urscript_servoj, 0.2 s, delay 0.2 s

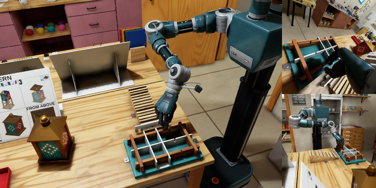R joints 79 32 -96 114 42 -64 70, 502 49 88, 0 4 -100, 91 42 2, 12, tips 15 34 124, 24 61 125, 6 62 125, -10 40 66, -21 39 59. Torso joints 744. Base. Camera 905 638 849, -33 -69 -64, -89 45 -3
servoj([1.3772, 0.5518, -1.6755, 1.9816, 0.7327, -1.1177, 1.2140])
rq_move(223)
set_thumb([0.015, 0.034, 0.124])
set_index([0.024, 0.061, 0.125])
set_middle([0.006, 0.062, 0.125])
set_ring([-0.010, 0.040, 0.066])
set_little([-0.021, 0.039, 0.059])
set_torso([0.744])
set_base([0.000, 0.000, 0.0000])

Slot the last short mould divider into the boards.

servoj([1.5058, 0.6502, -1.8049, 1.7801, 1.2612, -0.6762, 0.3473])
rq_move(235)
set_thumb([0.015, 0.034, 0.125])
set_index([0.025, 0.060, 0.126])
set_middle([0.006, 0.061, 0.126])
set_ring([-0.011, 0.040, 0.066])
set_little([-0.020, 0.039, 0.060])
set_torso([0.742])
set_base([0.000, 0.000, 0.0003])
